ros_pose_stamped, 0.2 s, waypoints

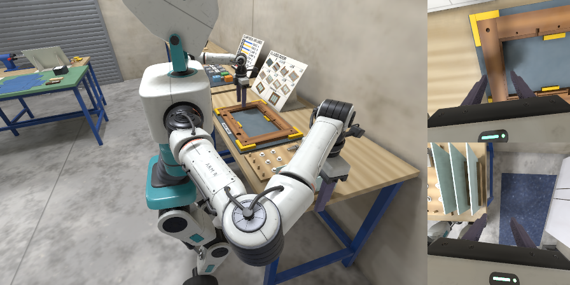R 371 -365 134, 0 0 -100, -1 -100 0, 68. L 406 466 46, 1 0 -100, 11 -99 0, 68. Base. Camera 63 -720 629, 10 81 -58, 98 -18 -7
right_pose: {position: {x: 0.3709, y: -0.3655, z: 0.1345}, orientation: {x: -1.000, y: 0.003, z: -0.001, w: 0.000}}
right_gripper: {position: 0.0677}
left_pose: {position: {x: 0.4063, y: 0.4665, z: 0.0461}, orientation: {x: -0.998, y: -0.055, z: -0.003, w: 0.002}}
left_gripper: {position: 0.0675}
base: {forward: 0.0000, left: 0.0000, turn_left: 0.000}

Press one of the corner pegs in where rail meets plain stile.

right_pose: {position: {x: 0.3709, y: -0.3655, z: 0.1344}, orientation: {x: -1.000, y: 0.003, z: -0.001, w: 0.000}}
left_pose: {position: {x: 0.3990, y: 0.4287, z: 0.0601}, orientation: {x: -0.999, y: -0.054, z: -0.002, w: 0.002}}
